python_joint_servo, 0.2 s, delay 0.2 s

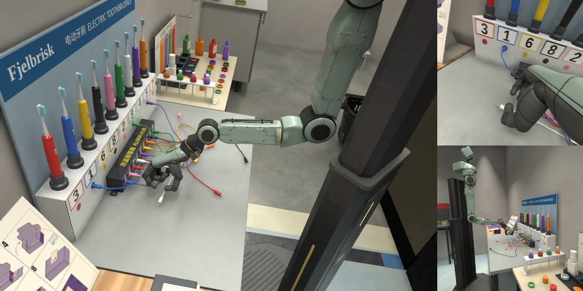R joints -47 -7 91 14 -44 11, 336 390 51, -22 29 -93, 80 59 0, 12, tips 22 34 129, 23 78 131, 8 53 89, -13 48 79. Torso joints 824. Base. Camera -314 815 844, 55 -58 -60, -66 -75 11
arm.servo_j([-0.826, -0.127, 1.596, 0.244, -0.774, 0.201])
arm.gripper.move(0.012)
arm.move_thumb(0.022, 0.034, 0.129)
arm.move_index(0.023, 0.078, 0.131)
arm.move_middle(0.008, 0.053, 0.089)
arm.move_ring(-0.013, 0.048, 0.079)
torso.move(0.824)
base.move(0.000, 0.000, 0.000)

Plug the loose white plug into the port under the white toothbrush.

arm.servo_j([-0.834, -0.099, 1.445, 0.281, -0.653, 0.158])
arm.move_index(0.023, 0.079, 0.130)
arm.move_middle(0.007, 0.052, 0.089)
